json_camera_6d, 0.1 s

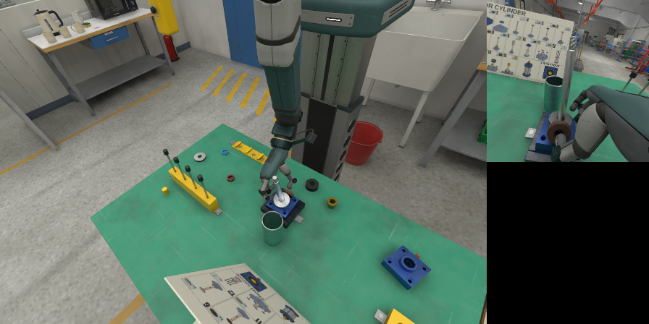R 113 97 687, 34 88 33, -84 44 -31, 34, tips 16 13 109, 15 81 110, 6 44 74. Base. Camera 645, -11 -68 -72
{"arm": {"position": [0.113, 0.097, 0.687], "rotation": [0.418, 0.170, -0.892, -0.841, 0.444, -0.309], "gripper": 0.034, "thumb": [0.016, 0.013, 0.109], "index": [0.015, 0.081, 0.110], "middle": [0.006, 0.044, 0.074]}, "base": [0.000, 0.000, 0.000]}

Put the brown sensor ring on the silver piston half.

{"arm": {"position": [0.102, 0.076, 0.683], "rotation": [0.391, 0.184, -0.902, -0.859, 0.424, -0.287], "gripper": 0.034, "thumb": [0.016, 0.013, 0.109], "index": [0.015, 0.080, 0.110], "middle": [0.006, 0.044, 0.074]}, "base": [0.000, 0.000, 0.000]}
